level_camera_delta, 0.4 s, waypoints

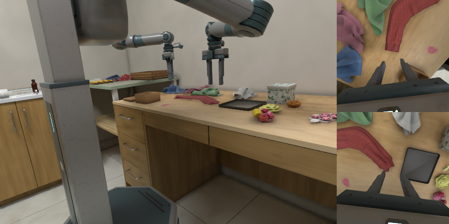R 237 113 1053, 0 100 1, 68 1 -73, 54. L 11 90 1381, 0 100 0, -19 0 -98, 54. Base. Camera 962, -2 23 97, 100 9 0

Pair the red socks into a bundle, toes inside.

R487537517509560506500 L500500500500500500500 B500500500
